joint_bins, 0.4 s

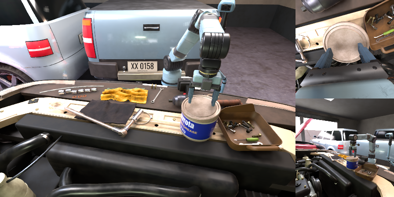R joints -76 39 -37 60 22 88 2, 573 644 164, 0 0 -100, -68 73 0, 80. Camera 1042 972 562, -44 -68 -59, -84 55 -1

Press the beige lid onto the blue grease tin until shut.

123 132 115 128 138 130 171 216
